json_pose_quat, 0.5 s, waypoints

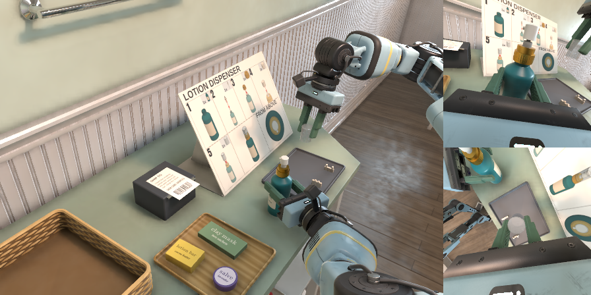R 401 -413 163, 18 17 -97, 71 -70 1, 31. L 473 -274 83, 57 -82 1, -82 -57 1, 50. Base. Camera 546 466 664, 8 -83 -55, -99 -11 2
{"right": {"position": [0.401, -0.413, 0.163], "rotation": [0.046, -0.915, -0.382, -0.117], "gripper": 0.031}, "left": {"position": [0.473, -0.274, 0.083], "rotation": [0.330, 0.625, -0.324, 0.628], "gripper": 0.050}, "base": [0.000, 0.000, 0.000]}

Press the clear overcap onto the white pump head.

{"right": {"position": [0.443, -0.319, 0.209], "rotation": [0.047, -0.915, -0.384, -0.118], "gripper": 0.000}, "left": {"position": [0.473, -0.274, 0.082], "rotation": [0.330, 0.629, -0.325, 0.625], "gripper": 0.041}, "base": [0.001, 0.000, 0.001]}
